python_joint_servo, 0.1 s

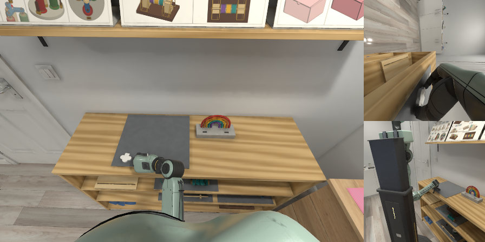R joints 39 -9 117 47 -73 -117, 518 -160 23, 66 -35 -67, 48 88 1, 35, tips 17 18 148, 19 91 150, 8 52 80, -13 49 72. Torso joints 632. Base. Head -40 49. Camera 90 -49 789, 50 -41 -76, -64 -77 0
arm.servo_j([0.681, -0.158, 2.046, 0.828, -1.281, -2.034])
arm.gripper.move(0.035)
arm.move_thumb(0.017, 0.018, 0.148)
arm.move_index(0.019, 0.091, 0.150)
arm.move_middle(0.008, 0.052, 0.080)
arm.move_ring(-0.013, 0.049, 0.072)
torso.move(0.632)
base.move(0.000, 0.000, 0.000)
head.move(-0.690, 0.860)

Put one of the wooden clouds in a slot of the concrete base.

arm.servo_j([0.682, -0.155, 2.054, 0.827, -1.290, -2.026])
arm.gripper.move(0.020)
arm.move_thumb(0.020, 0.027, 0.148)
arm.move_index(0.020, 0.081, 0.149)
arm.move_middle(0.008, 0.052, 0.077)
arm.move_ring(-0.013, 0.050, 0.069)
